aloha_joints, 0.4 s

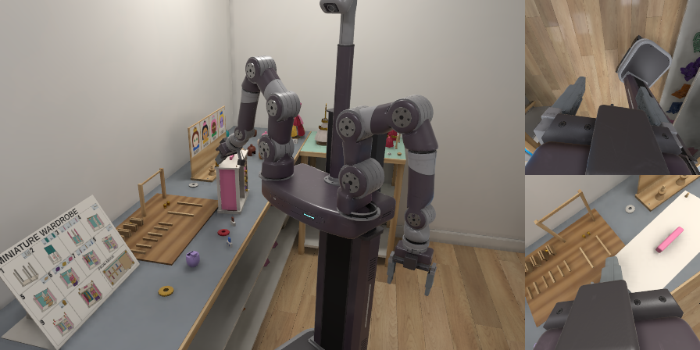R joints 92 -13 49 128 -14 -30 6, 77 -539 256, 10 -70 -70, -99 -14 0, 0. L joints 95 -11 69 115 1 7 -76, 43 375 123, 0 -1 -100, 33 -94 1, 94. Torso joints 778. Base. Camera 989 863 867, -59 -71 -38, -77 64 -1
[1.659, -0.187, 1.203, 2.016, 0.010, 0.116, -1.328, 1.00, 1.597, -0.227, 0.857, 2.234, -0.242, -0.520, 0.098, 0.00, 0.778, 0.000, 0.000, 0.000]

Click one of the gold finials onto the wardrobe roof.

[1.658, -0.186, 1.203, 2.016, 0.009, 0.115, -1.327, 1.00, 1.600, -0.227, 0.856, 2.234, -0.248, -0.521, 0.101, 0.27, 0.778, 0.000, 0.000, 0.000]
